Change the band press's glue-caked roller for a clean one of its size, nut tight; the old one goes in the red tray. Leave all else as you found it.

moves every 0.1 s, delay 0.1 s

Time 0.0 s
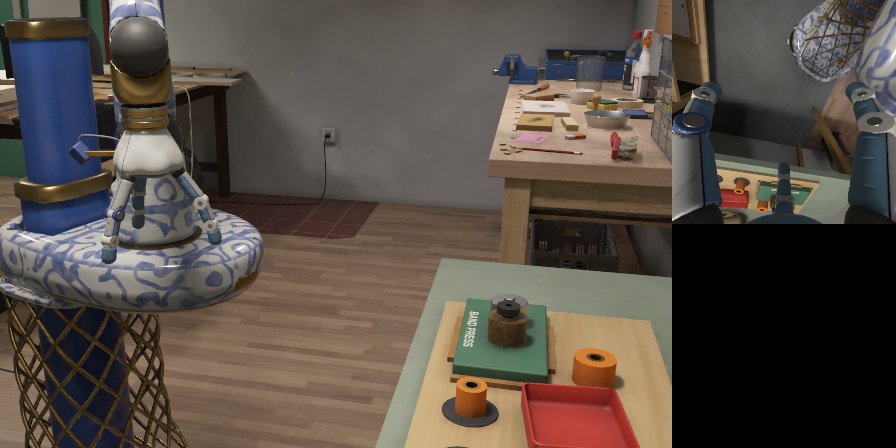C518 R436580491500600501552500586142t500418647i571541647m429541647e418477559

hold
B503500500
B510499500
B519497500
B528496500
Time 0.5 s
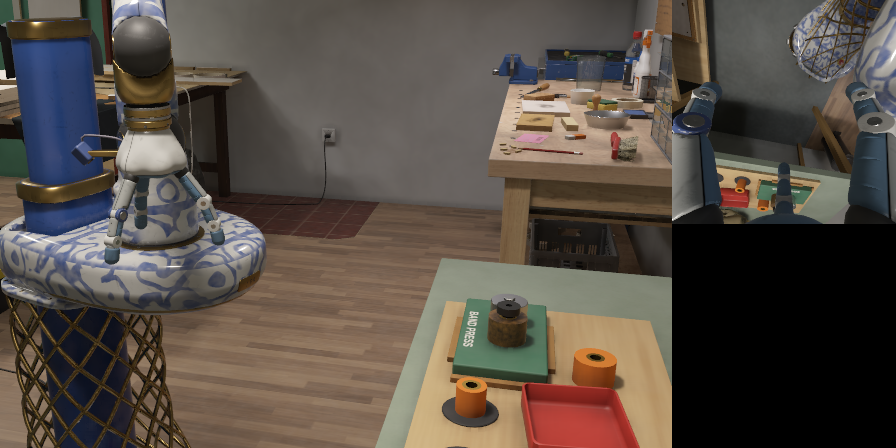C518 R439580488500600500552500586142t500418647i571541647m429541647e422477557

B535496500
B540495500
B543495501
B543495501
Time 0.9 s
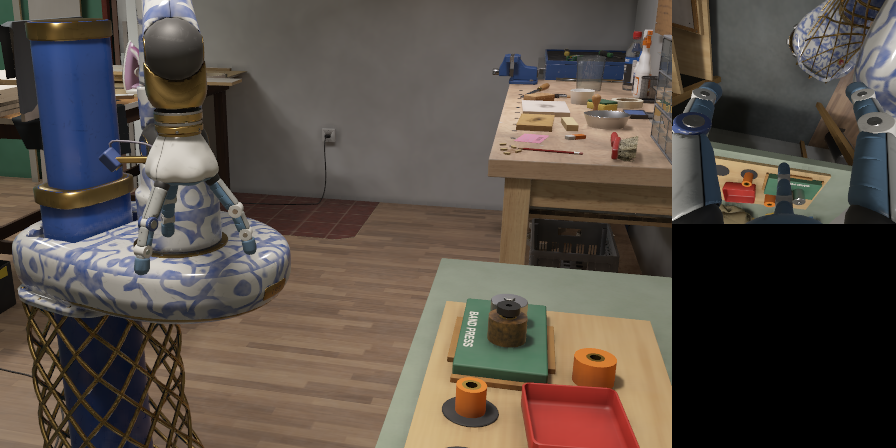C518 R453580478500600501551500586142t500418647i571541647m429541647e435477546

B540495500
B536495500
B529496500
B521497500
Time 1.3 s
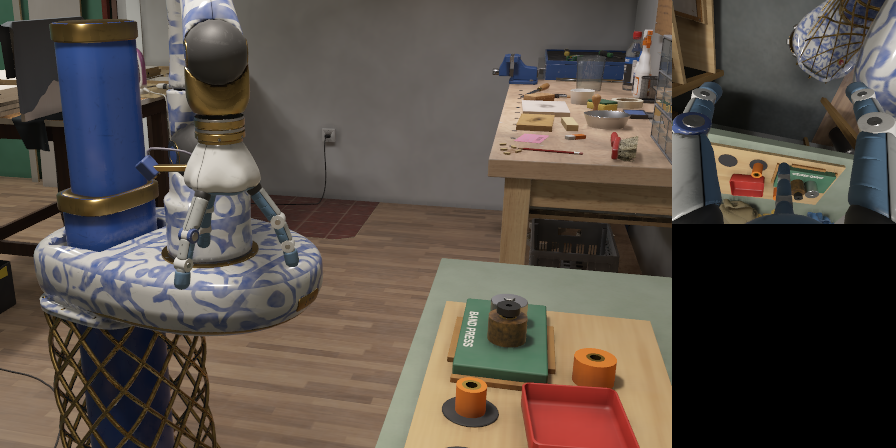C518 R466580468500600501551500586142t500418647i571541647m429541647e448477536

B512499500
hold
hold
hold
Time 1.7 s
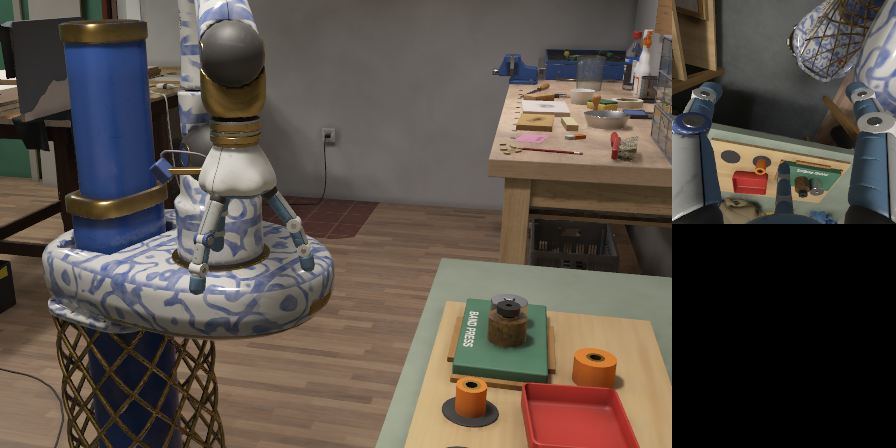C518 R468580466500600501551500586142t500418647i571541647m429541647e450477534

hold
hold
hold
R504501501500507500500t500502500i498499500m502499500
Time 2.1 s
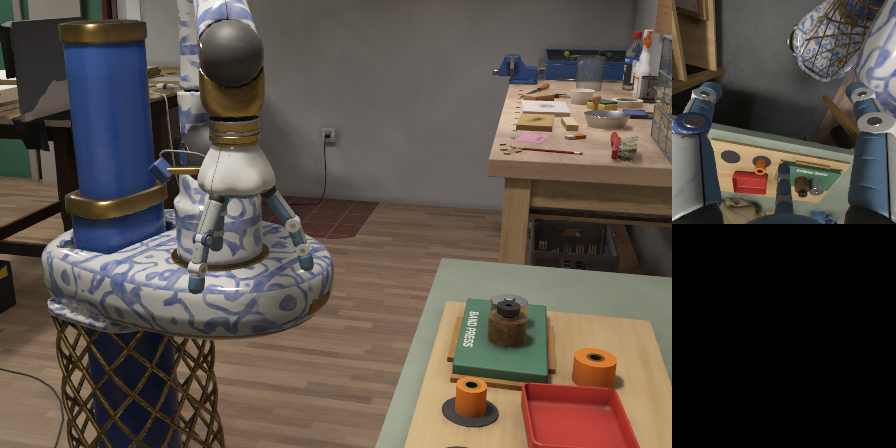C518 R468580466500600501551500586142t500418647i571541647m429541647e450477535

R512502502499516500500t500508500i493496500m507496500
R527505505499528500500t500512500i490494500m510494500
R542508508500539499500t500511500i491495500m509495500
R553509510501544499500t500508500i491495500m509495500
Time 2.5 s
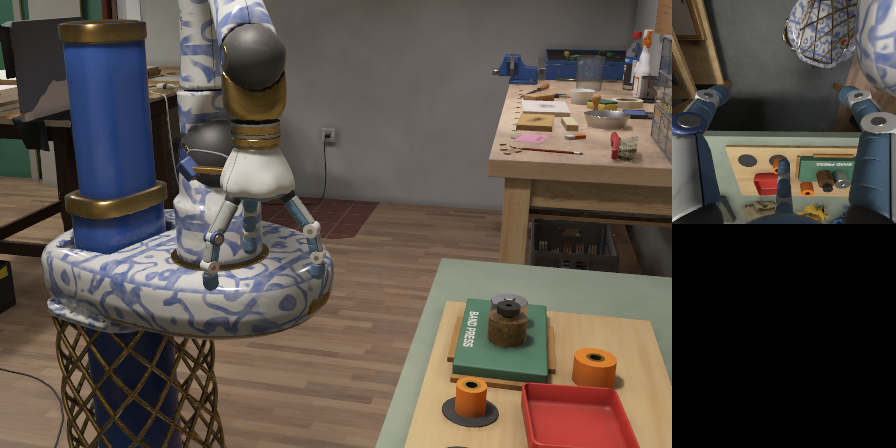C518 R479582468500600500581501559125t500430647i561535647m439535647e453478533

R559509511501545499500t500506500i491495500m509495500
R562509512500545499500t500505500i491495500m509495500
R562509512500546499500t500505500i491495500m509495500
R562509512500546499500t500507500i491495500m509495500
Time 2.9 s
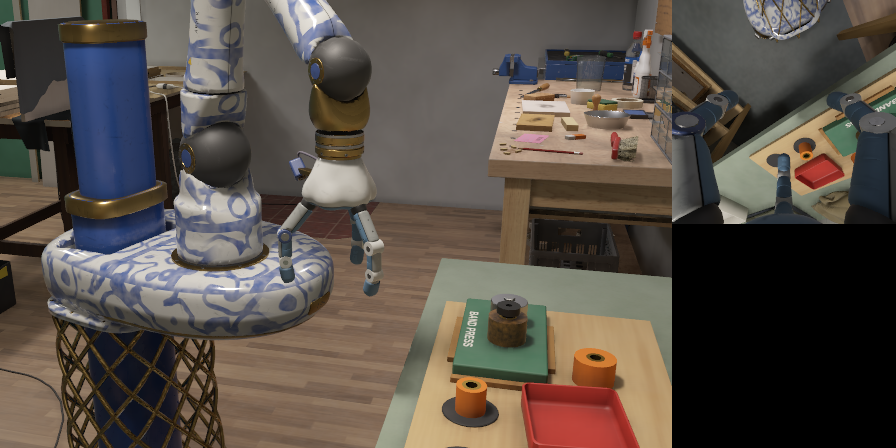C518 R505586472499600500600501494104t500437647i550529647m450529647e463479525

R561509512500545498500t500508500i491494500m509494500
R561509512500545498500t500508500i491494500m509494500
R561509512500545499500t500508500i490494500m510494500
R562510511500545499500t500508500i490494500m510494500
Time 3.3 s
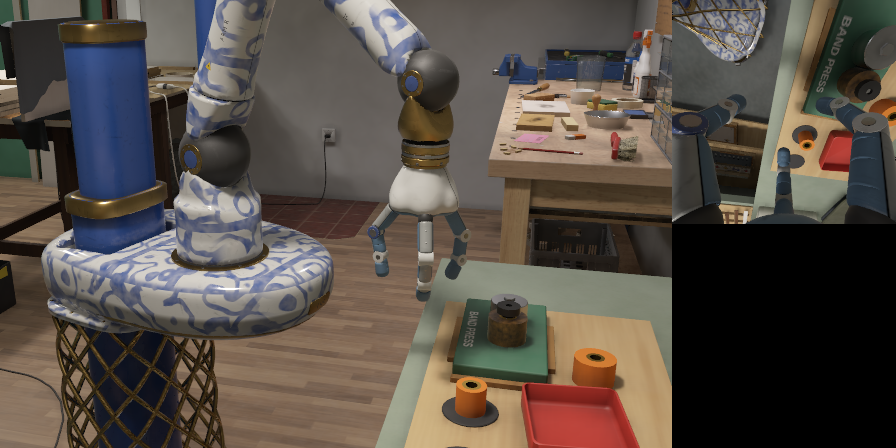C518 R532590477499600500573501432080t500447647i540523647m460522647e479484519

R559509511500544498500t500508500i489494500m511494500
R552508509500543498500t500509500i495497500m505497500
R541506507500537499500t500512499i495497499m506497499
R524503504500524499500t500512499i496498499
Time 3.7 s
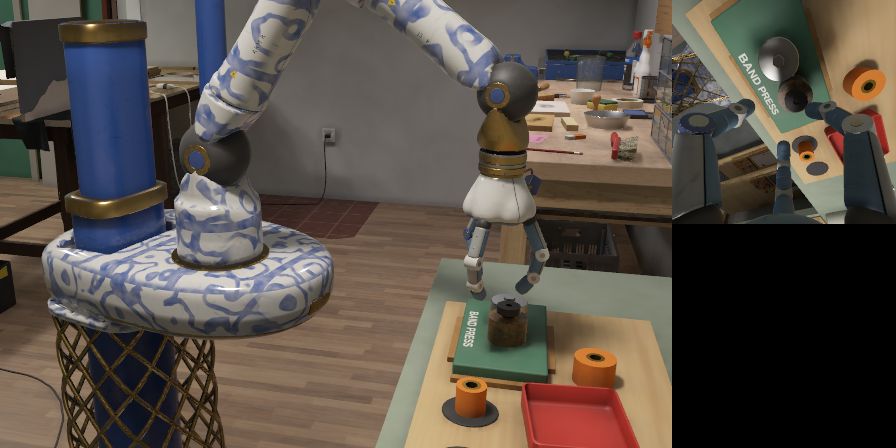C518 R554594481499600500520501402059t500458647i531518647m469517647e495492519

R510501501500512499500t500504499i493496498m507496498
Rt500515495i477487490m523487490
Rt500503500i500500501m500500501
R500500500t500511498i490495497m509495497
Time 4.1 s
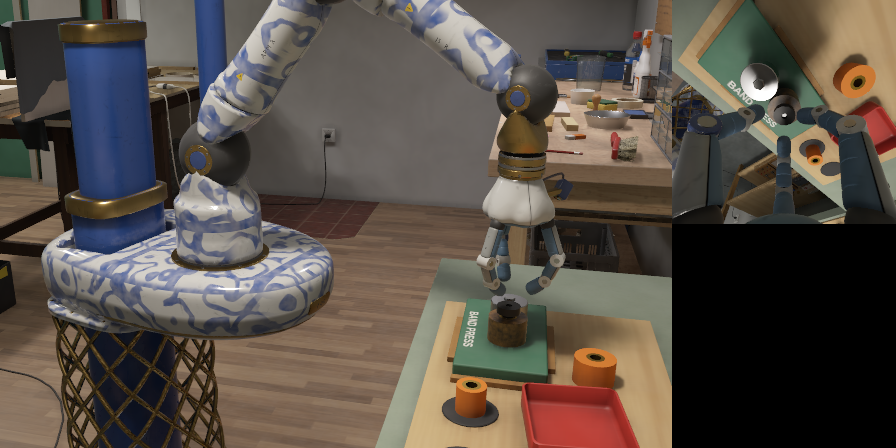C518 R557594481500600501510501400028t500472644i516509642m484509642e497493519

Rt500496503i511507505m488507505
hold
Rm491505503
Rt500499500i504502500m497502500
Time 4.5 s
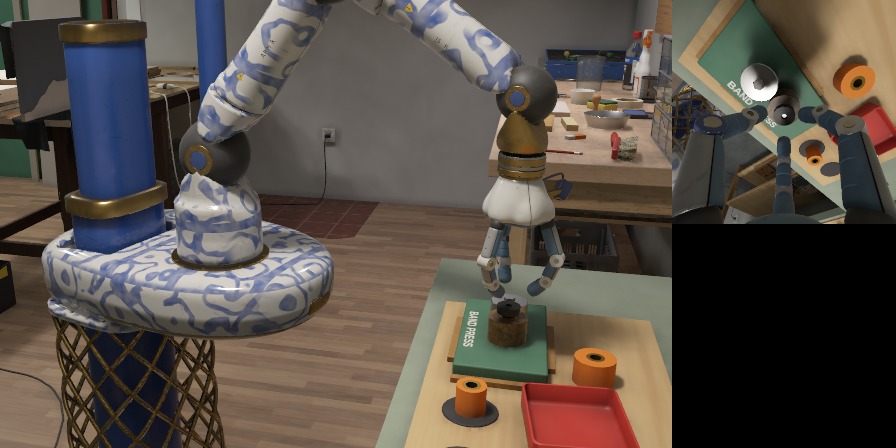C518 R557594481500600500510501401046t500468647i526515647m474515647e497493519

R499500499499498500500i501500500
R499500499499495499500
R498501499500494499500
R498503498500494500500
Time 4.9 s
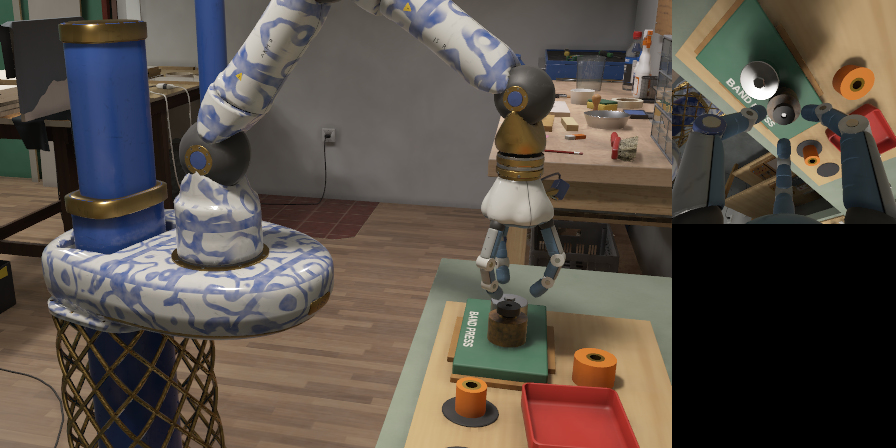C518 R557595481500600500516500401046t500469646i527515647m473515646e496493519

R499511499500495500500
R499518500500495500500
R499516500500496500500
R499510500t500502501i497499500m502499501
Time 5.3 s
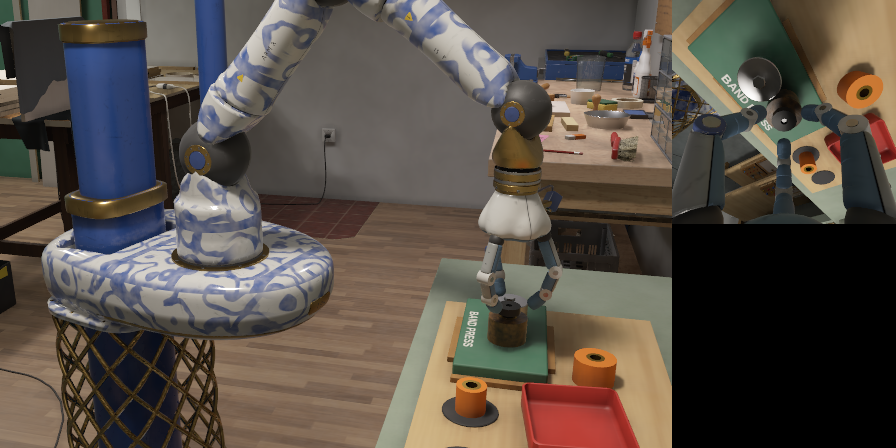C518 R556601481500600500523500403046t500469646i527515647m473516646e498494517

R500504500t500504499i494497498m505497499
R500502500t500516494i479488490m520489491
Rt500503499i497498499m503498499
Rt500497502i505503502m496502502
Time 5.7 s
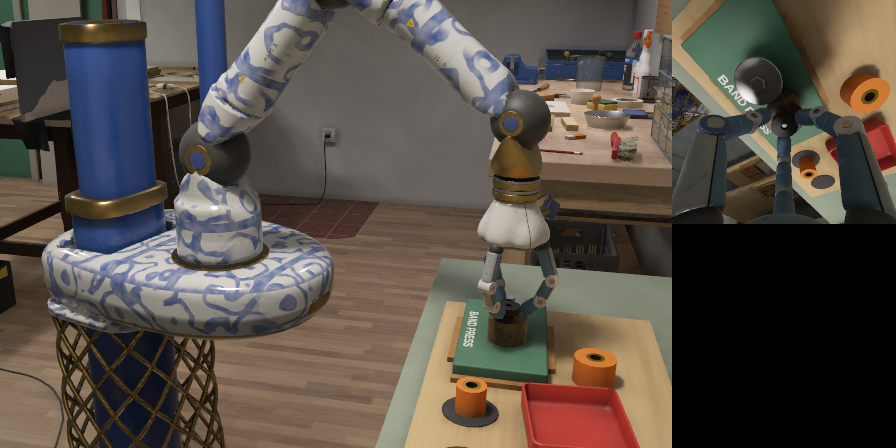C518 R556602480500600500523500403027t500479644i519511644m481511644e498495517

Rt500493503i507504503m493504503
hold
Rt500502501i499499501m501500501
R500499500500499500500t500505500i493496500m506497500
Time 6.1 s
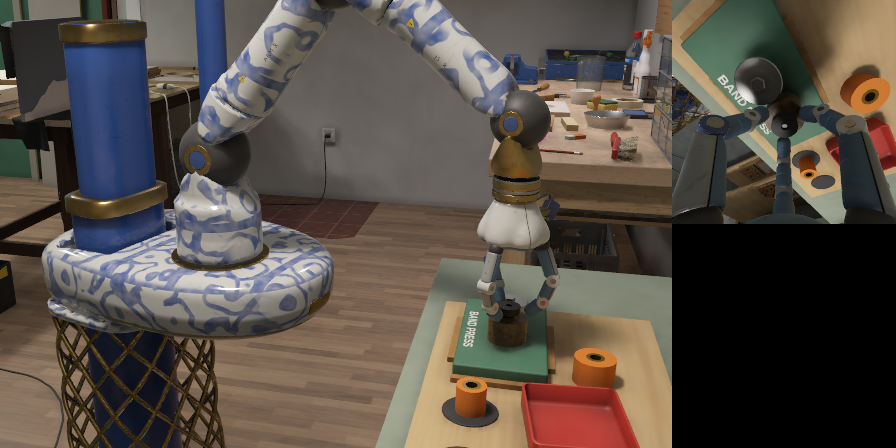C518 R556602481500600500523500403041t500472647i525514647m475514647e498495517

Rt500505500i495497500
R499500500500499500500t500506500i495497500m505497500
R499500500500499500500t500505500i499500500m504497500
R500500500500498500500t500504498i493496497m506497497
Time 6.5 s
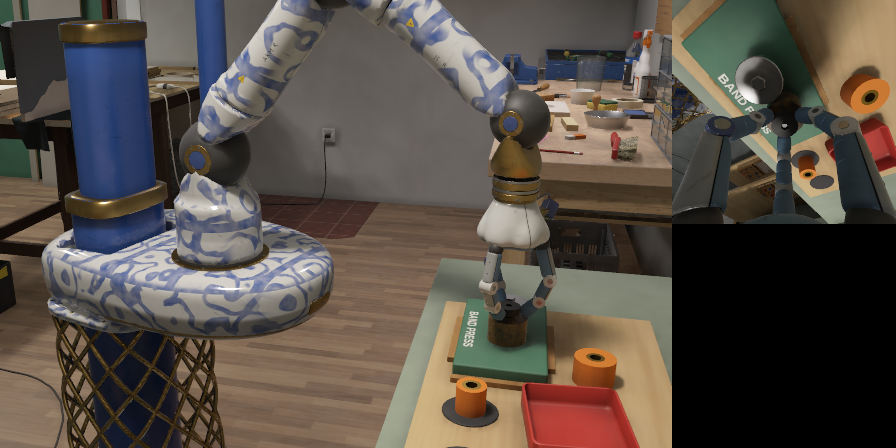C518 R556602481500600500525500403029t500479647i521512647m481511647e498495517

R500500500500498500500t500509495i484491492m513492493
R500500500500495500500t500513493i480488489m518489489
R500499501500489500500i481489490m518490490
R499499501500471500500i482490490
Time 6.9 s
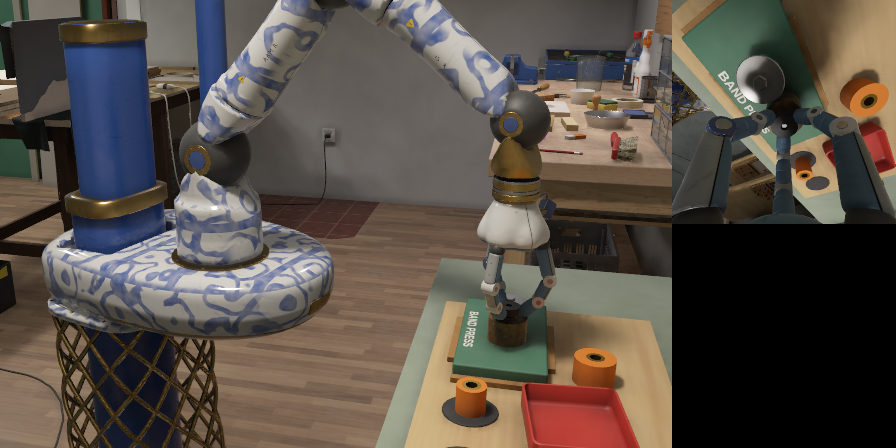C518 R556602481500600500534500406025t500480646i518511646m481509646e498495516

R499499500500452500500t500513494i482489490m520491490
R499499500499443501500t500515493i482485488m524492487
R500498500499446500500t500513493i485482489m523497489
R501498501500467500500t500512494i488479490m522502491
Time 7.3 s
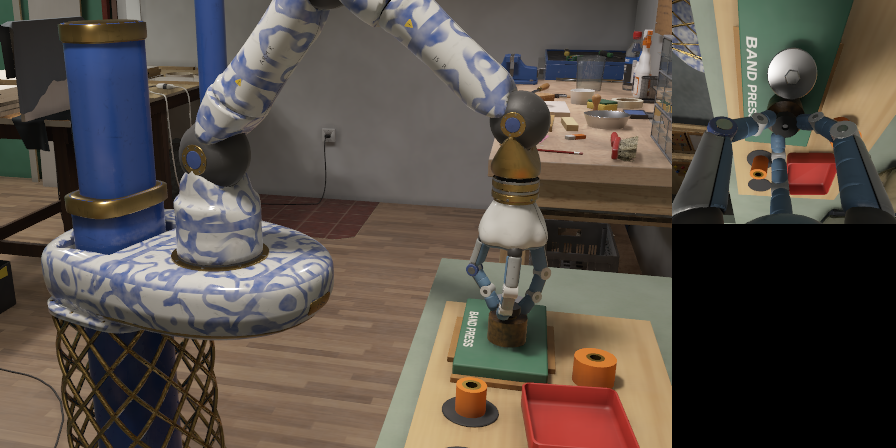C518 R556602481500600500589500455024t500482645i512518645m480500644e495495512

R501498500500488500500t500514493i489474488m526505489
Rt500516492i487471486m528505487
R501498501t500517491i486469484m530505486
R501498501500496500500t499516492i487470485m529506487
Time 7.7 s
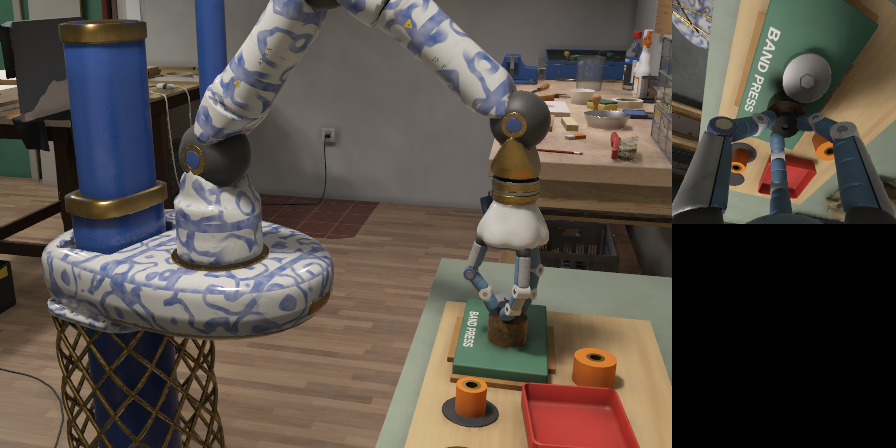C518 R556602480500600500593500465023t500482645i514516646m481502645e495495511

R501498502500475500500t499514493i489471486m527507489
R501498503500454500500t499513494i488473487m524507490
R501499504500444500500t499512494i484478488m521503491
R500499505500446500500t499511495i480487489m517499492
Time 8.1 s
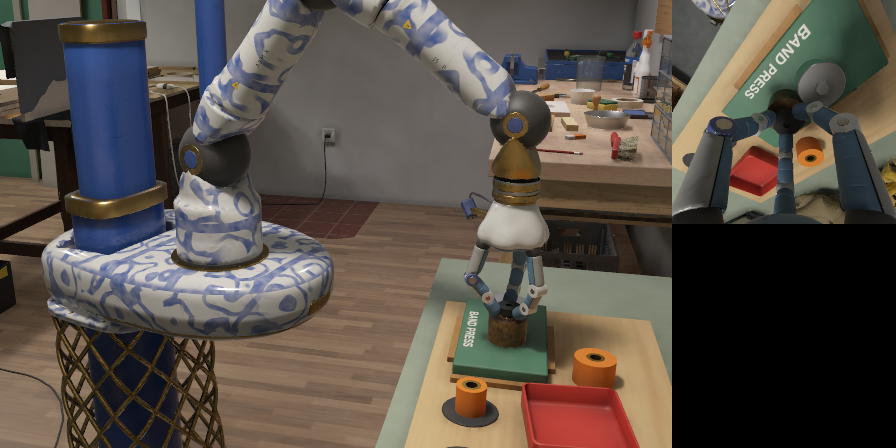C518 R556602479500600500598500521025t500481645i524503646m487513645e493495507

R500499505500467500500i479491490m514496493
R499499505500488500500t500510495i479492490m513495493
Ri479492490
hold
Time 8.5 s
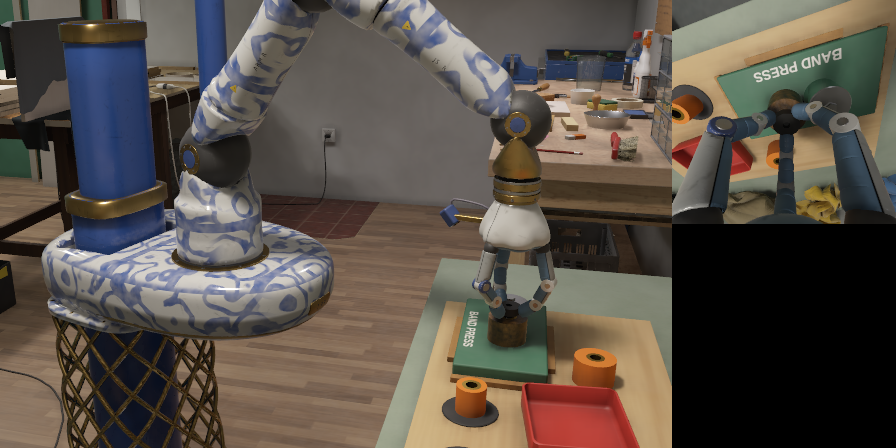C518 R556602480501600499587500549025t500481645i523505646m486512645e492495506

R499499505500497501500i480492490m514496493
R499499505500479501500t500510496i480493491
R500499504500460500500i480493491m514496494
R499499503500452500500t500509496m515497493
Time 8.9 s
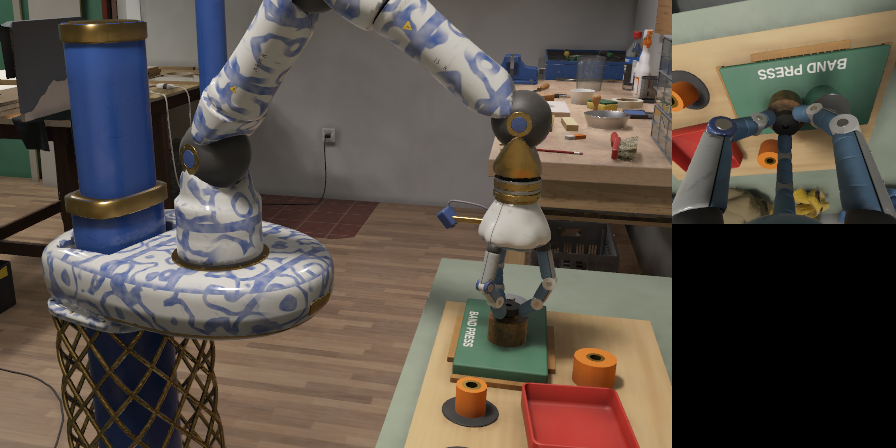C518 R556602480500600499567500574025t500481645i521507646m484510645e491496504

R499499503500450500500
R499499503500450501500
R499499503500450501500
R498499502500450500500
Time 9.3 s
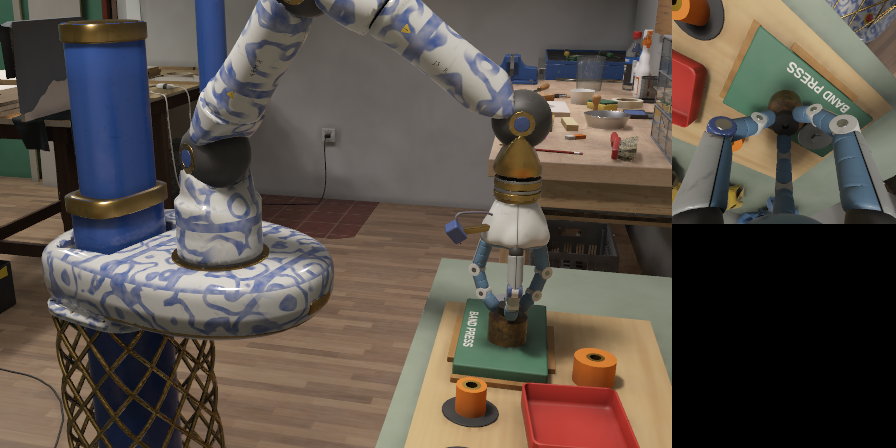C518 R557602480500600499498501600025t500480646i521508646m483509645e489497499

R498499502500450500500i481493491
R498499502500450500500
R498499501500454500500
R498499501500471501500i481494492m514498494
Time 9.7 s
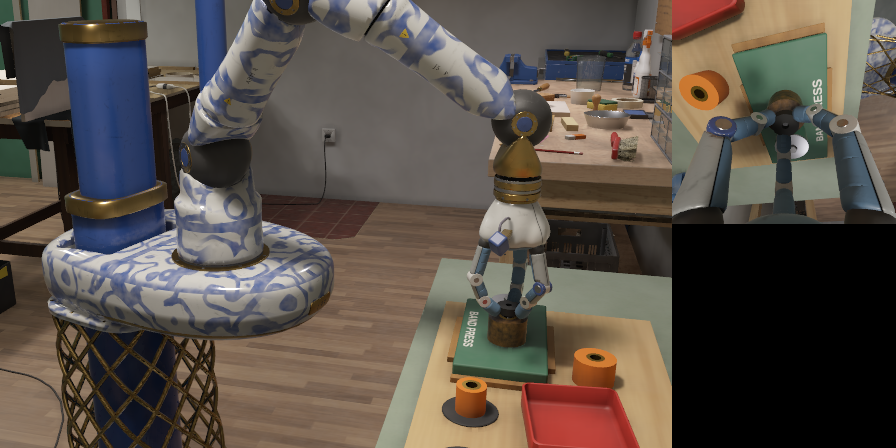C518 R557602480501600500431501573025t500480646i521508646m483509645e486499493

Ri481494491
R498499500500499500500
Ri480493491
hold
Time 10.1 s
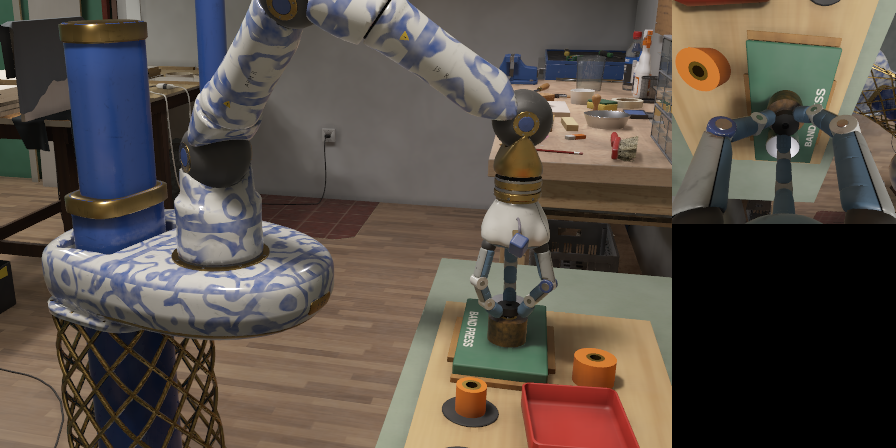C518 R557602480500600500425500566025t500480645i521508646m483509645e486500493

Rt500507497i485495493m511497496
R498498500500504500500t500502499i495498498m504499499
R498498500500508500500t500499500i501500500m500501500
R498499500500519500500t500499500i501501500m499501500
R499500499500532500500t500499500i501502500
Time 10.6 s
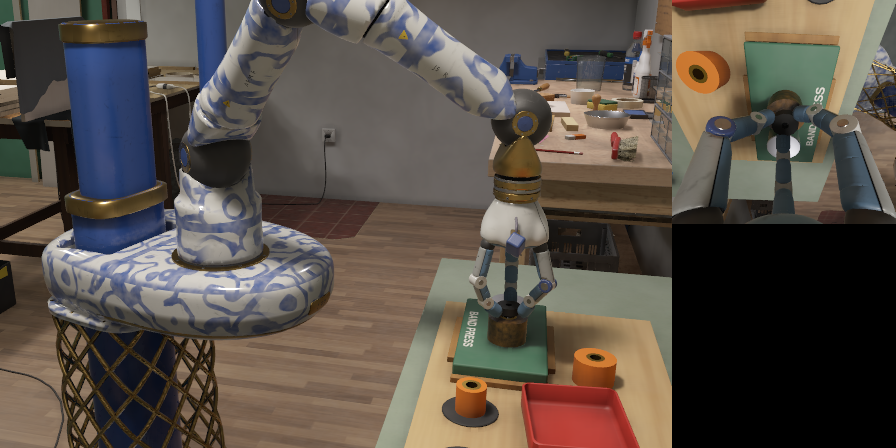C518 R556601480501600500430501572028t500478646i522508646m482510646e486499494

R499501500501545501500t500499499i502502500m499501499
R499500500501554500500t500497499i503502500m497502499
R500499500500559500500
R500500500500560500500
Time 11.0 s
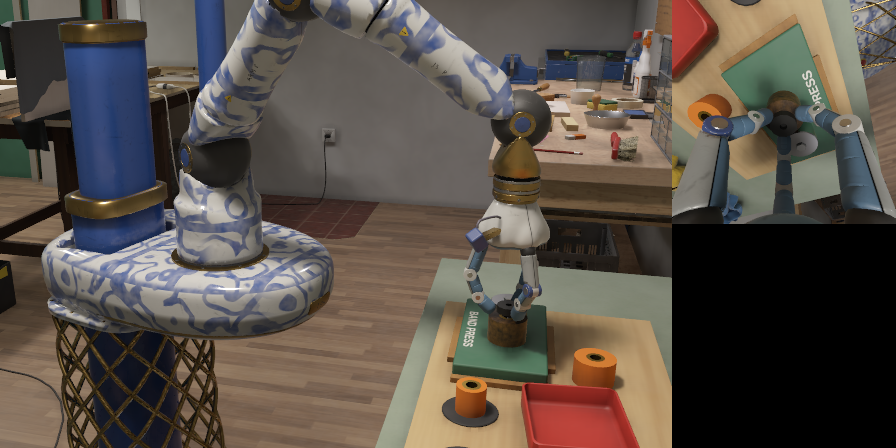C518 R556602480501600500494500600034t500476645i524510646m479512645e489497499

R500500500501559500500t500499501i500501500
R500500500501559500500t500499501i500502500m498501501
R500499500500559500500t500499501
R500499500500559500500t500499500i500502500
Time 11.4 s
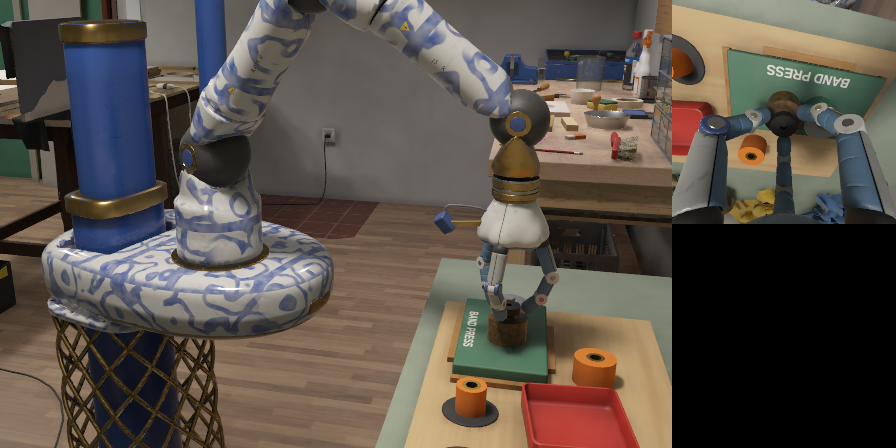C518 R556602480500600500574500567037t500474646i524512646m478513646e492495506

R500500500501559500500t500499500
R500500500501558500500
R500500500500559500500
R499500500500559500500
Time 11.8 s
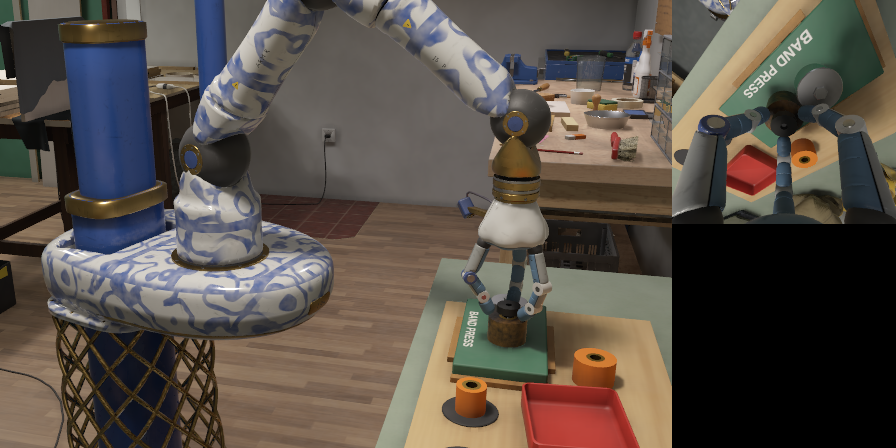C518 R556602480500600500599500484038t500473646i524513646m477513646e495495511

R499500500501559500500
R500500500501559500500
R500500500500559500500
R500499500500560500500
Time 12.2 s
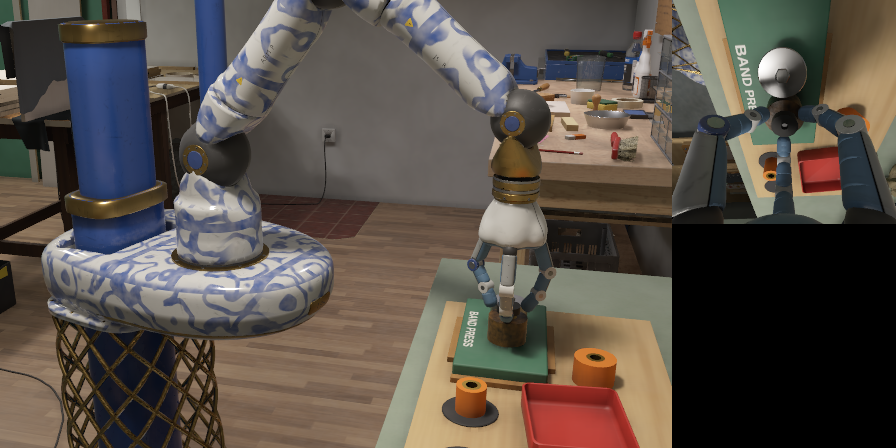C518 R556602480500600500549500413038t500473646i524513646m477513646e498495516

R500499500500559500500
R500500500500558500500
R500500500500558499500
R500500500500559499500
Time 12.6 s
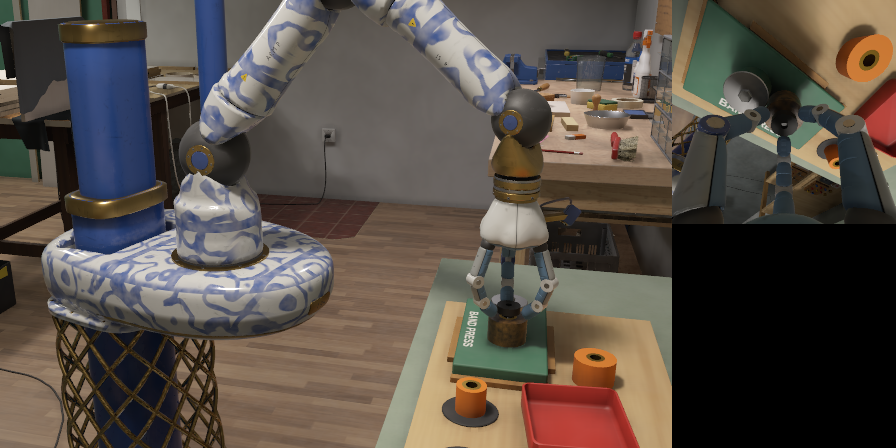C518 R556602480500600500462500407038t500473646i524513646m477513646e501495522

R499500500500559500500
R500500500500558500500t500502500i498499500m501499500
R500500500500559500500t500504500i496498500m503498500
R500500500501555500500i496498500
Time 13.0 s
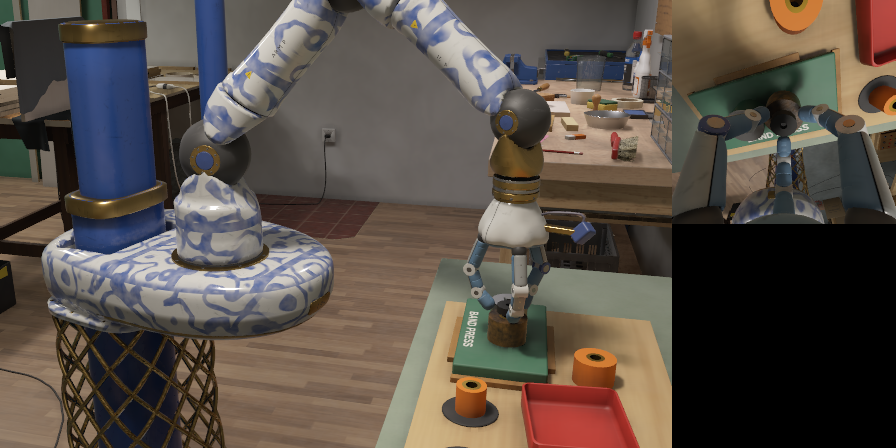C518 R556602481500600500404500472037t500474646i524513646m477513646e504497528

R500499500500534500500t500504500i496498500m503498500
R500500500500512500500t500504500i496498500m503498500
Rt500499500i496498500m503498500
R499500500i499500500m503498501
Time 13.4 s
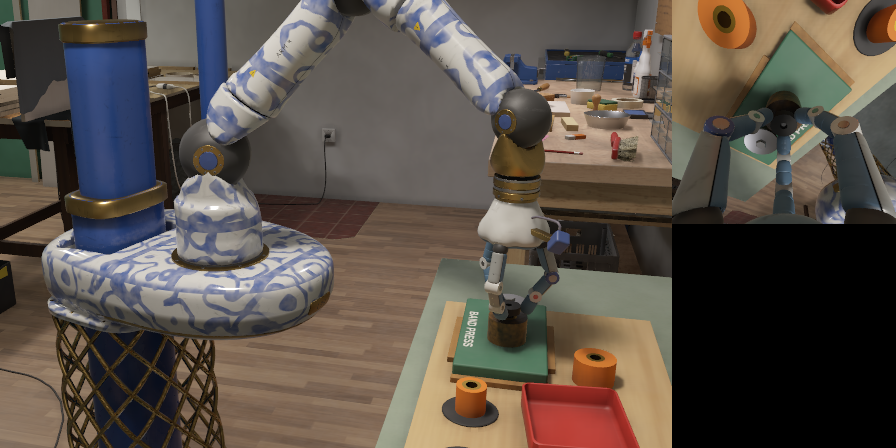C518 R556602481500600500401500513029t500477647i519511647m481511646e506498530

R499500500500495500500t500505498i495497497m505498498
R500500500499475500500t500511497i489494495m510495495
R500500500499454500500t500511496i488494494m511495494
R499499500500444500500i488493494
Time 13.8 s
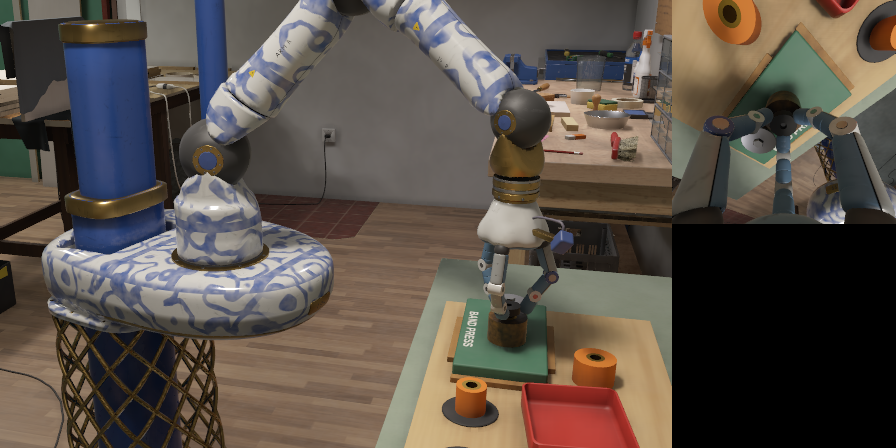C518 R556602481500600500401500488026t500478646i518510646m482510646e504497527

R499499500500442500500t500511496i487492494m513494494
R499499500500442500500t500512495i485491492m514493493
R500499500500442500500
R500499500499442500500t500512495i484491492
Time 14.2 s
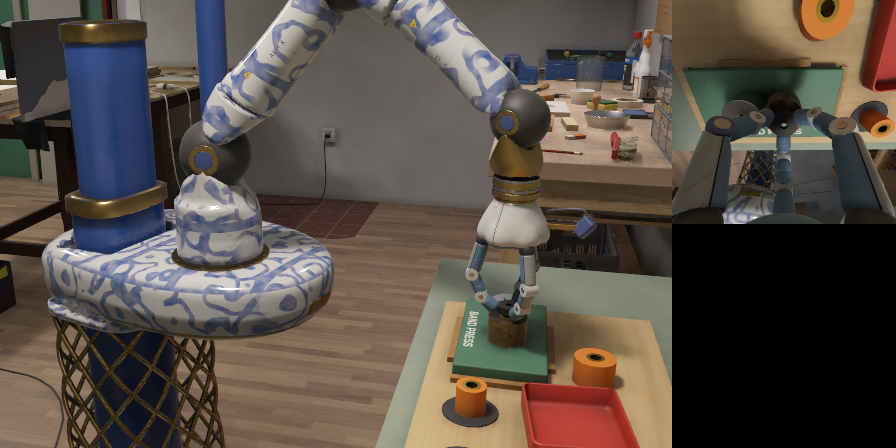C518 R556602481500600500445500416025t500479646i518510646m482510646e501495522

R499499500499442500500m515493493
R499499500500442501500
R500499500500442501500
R500499500500443500500
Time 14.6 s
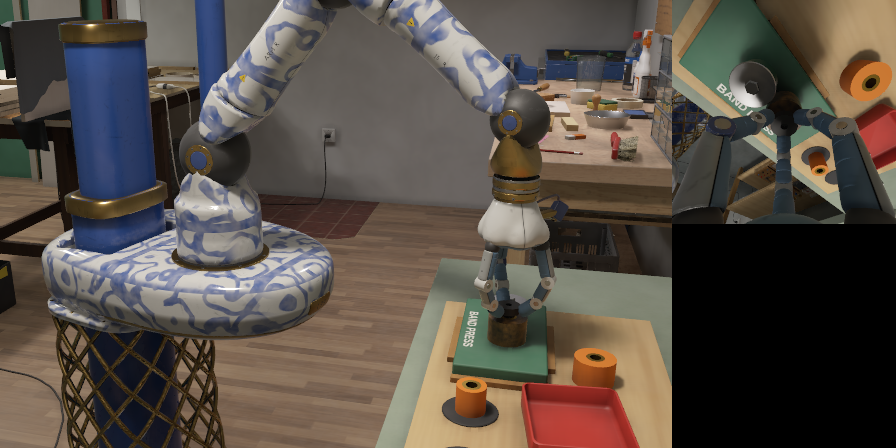C518 R556602481500600500529500404025t500479646i517511646m482510646e498495517

R499499500500442500500
R499499500500442500500
R500499500499442500500
R500499500499442500500
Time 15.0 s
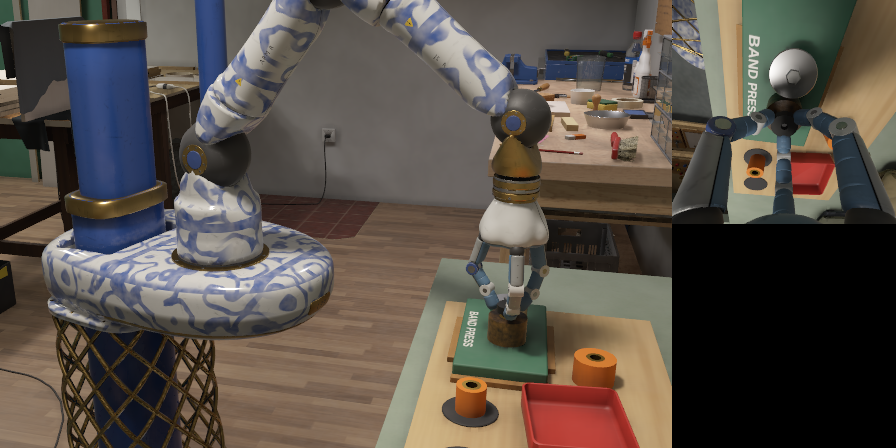C518 R556602481500600500592500461025t500479646i517511646m482510646e495495511

R500499500500443500500
R500499500500442500500
R500499500500442500500i485490492m516493492
R500499500499442500500
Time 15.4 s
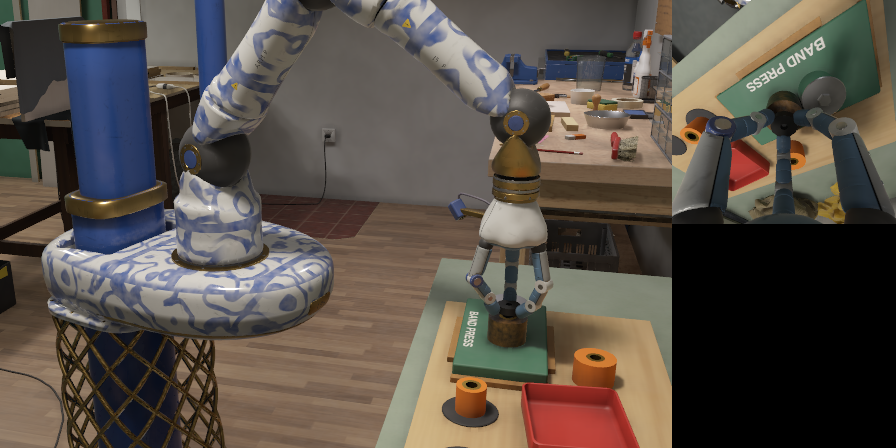C518 R556601480500600500589500546025t500479646i517511646m482510646e492495506

R500499500499443500500
R500499500500443500500
R500499500500442500500
R500499501499442500500
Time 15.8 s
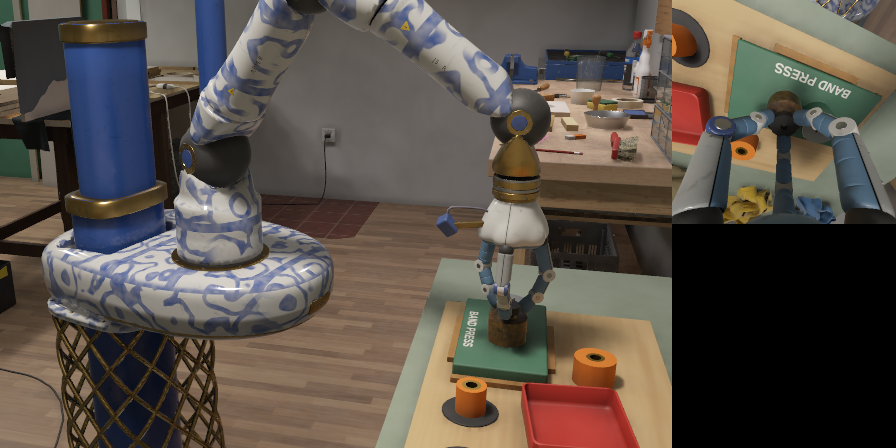C518 R556601480500600500522500598025t500479646i517511646m482510646e489497500

R500499501499442500500
R500499500500442500500
R500499500500446500500
R500499500500467500500
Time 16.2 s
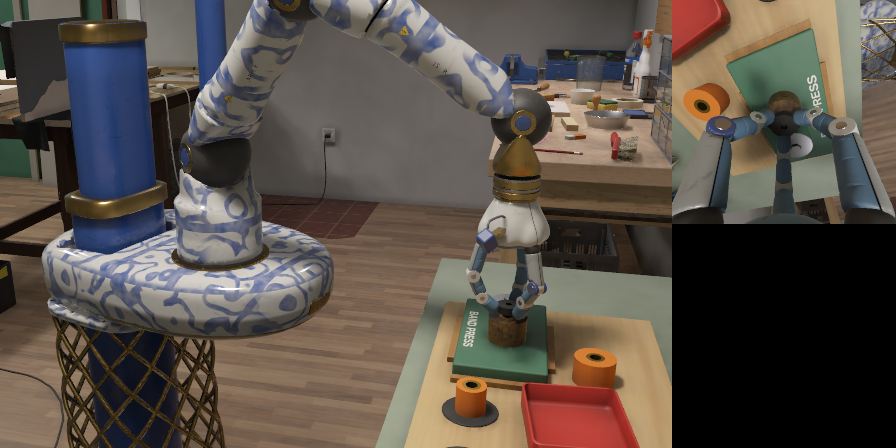C518 R556601480500600500439500580025t500479646i517510646m482510646e487499494

R500499501500488500500
Rt500510495i488492493m514495493
Rt500508497i490493495m511497495
Rt500506497i492495496m509498496
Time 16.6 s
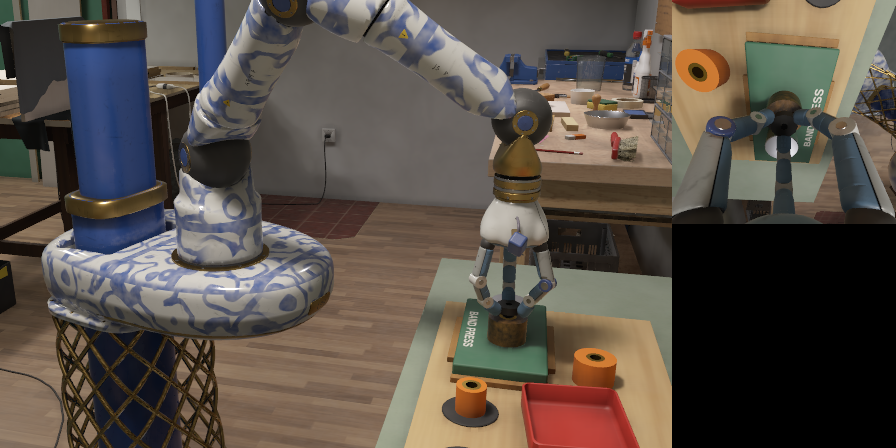C518 R556601480500600500425500566026t500479646i518510646m482510646e486499493

R500499500500503500500t500502499i497498499m503499499
R500499500500508500500t500499500i500501500m499500500
R500499500500519500500t500499500i500501500m499500500
R499500500500531500500t500498500i500501500m498500500
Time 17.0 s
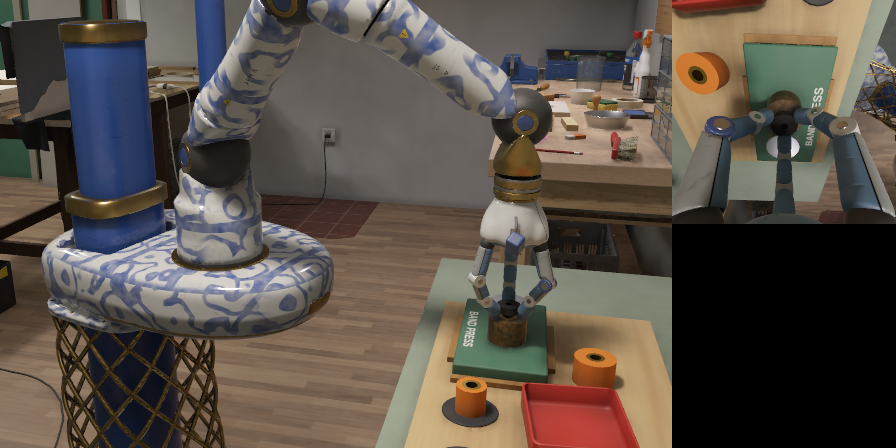C518 R556601480500600500431500573029t500477646i520511647m482511646e487499495

R499500501501544500500t500498500i501502500m498500500
R500500500501554500500t500496500i503502499m496501500
R500500500500558500500t500498500
R500500500500558500500t500498500m497502500
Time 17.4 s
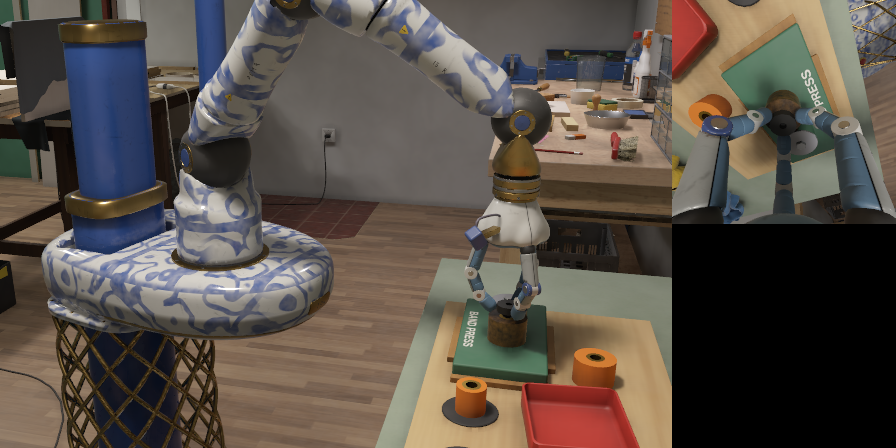C518 R556601481500600500495500600034t500474646i521513646m479512646e489497500

R500499500500558500500i502501500
R500500500500559500500i501501501
R500500500500559500500
R500499500501559500500
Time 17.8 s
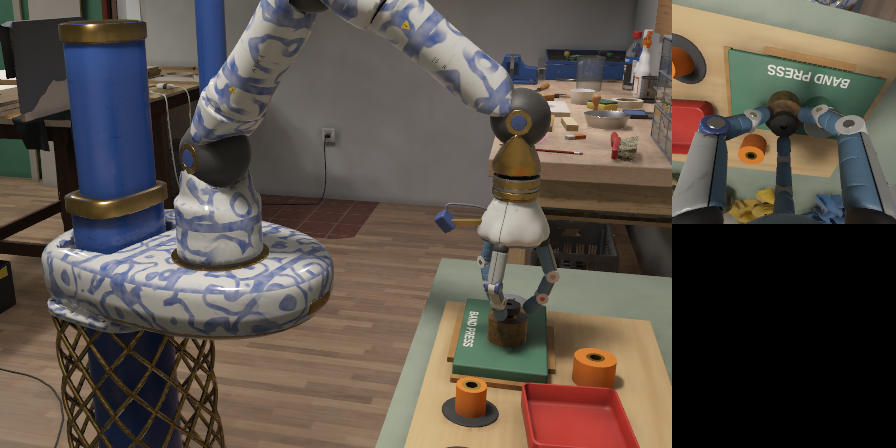C518 R556601481500600500574500567038t500473646i523514646m476513647e492495506

R500499500501559500500
R500500500500560500500
R500500500500559500500
R499500500500559500500
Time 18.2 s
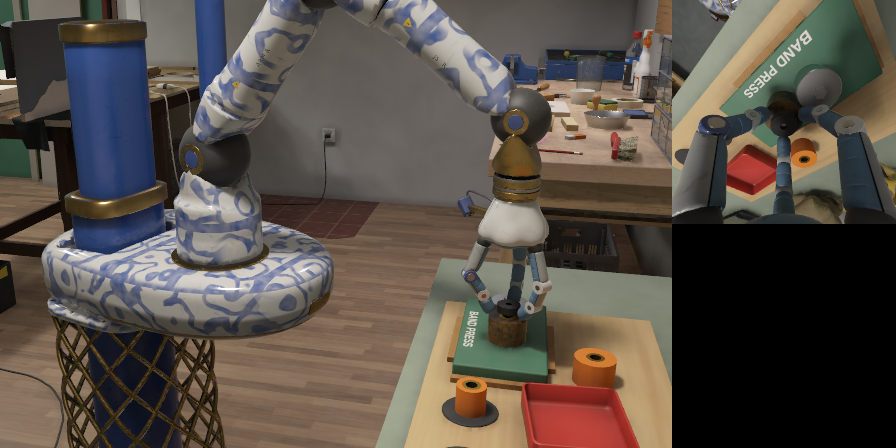C518 R556601481500600500599500484039t500473646i523514647m476514647e495495512

R500500500501559500500
R500500500501559499500
R500500500500559500500
R499499500500559500500
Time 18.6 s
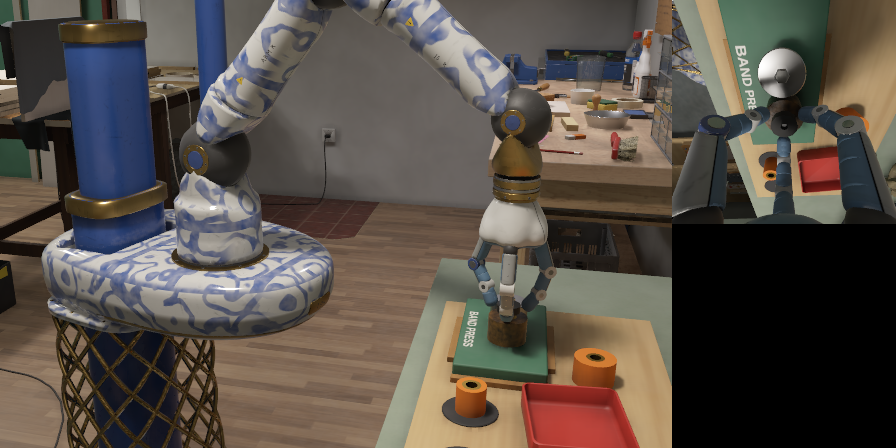C518 R556601481500600500549500413039t500473646i523514647m476514647e498495517

R500500500500559500500
R500500500500559500500
R500500500500559500500
R500500500500559500500
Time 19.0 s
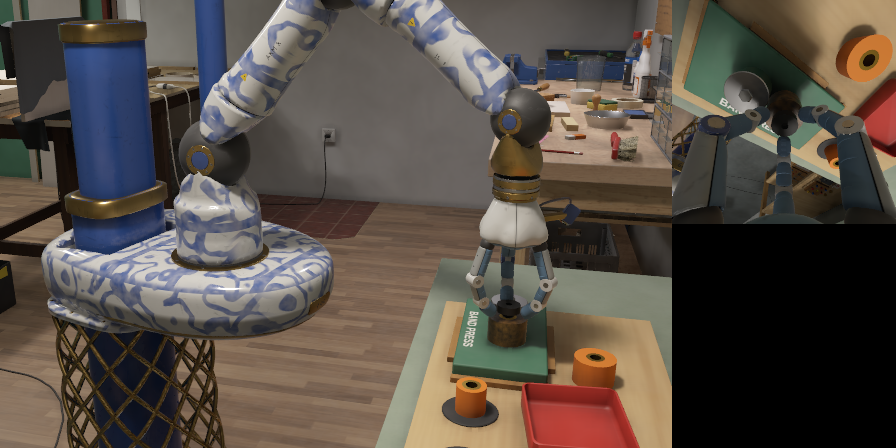C518 R556601481500600500462500407039t500473646i523514647m476514647e501495522

R500500500500559499500
R500500500500559499500t500502500i497498500m502499500
R499500500501559500500t500504500i495497500m504498500e506503510
R499500500501555500500t500504500m504498500
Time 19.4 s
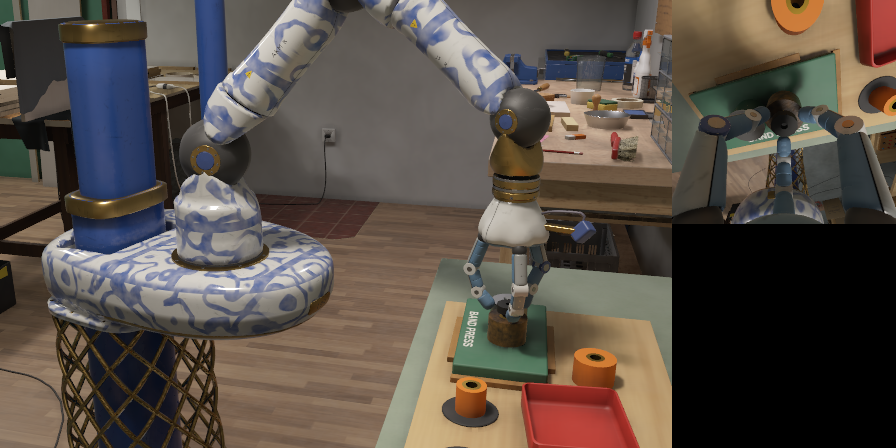C518 R556601481500600500404500471036t500474646i522513647m477513647e504497528

R500499500500534500500t500504500i495497500m504498500
R500499500499512500500t500499500m504498500
Rt500501499i496498498m502499499
Rt500505498i493496496m505497497
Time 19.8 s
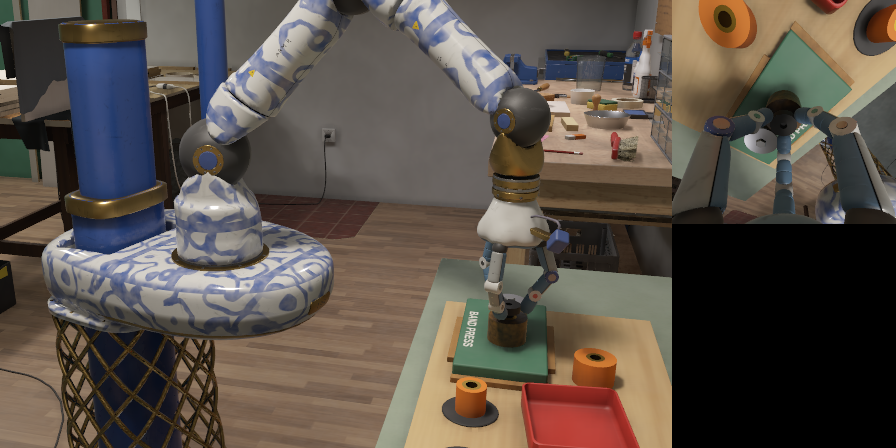C518 R556601481500600500401500513029t500476647i519511648m481511647e505497530

R500500501500495500500t500507498i492495496m506496497
R500500501500475500500t500507498i490495496m508496497
R500500501500454501500t500507498i489494495m509495496
R500499501500444501500t500508497i487493494m511494495
